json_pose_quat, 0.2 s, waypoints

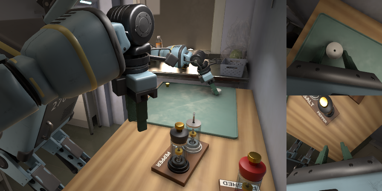R 472 -254 1040, 0 0 -100, 65 -76 0, 39. L 739 418 846, 50 3 -87, 6 -100 0, 55. Base. Camera 579 -619 1272, -22 89 -41, 98 21 -5
{"right": {"position": [0.472, -0.254, 1.040], "rotation": [0.001, 0.937, 0.349, 0.000], "gripper": 0.039}, "left": {"position": [0.739, 0.418, 0.846], "rotation": [0.006, -0.965, -0.027, -0.260], "gripper": 0.055}, "base": [0.000, 0.000, 0.000]}

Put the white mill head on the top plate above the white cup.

{"left": {"gripper": 0.047}}
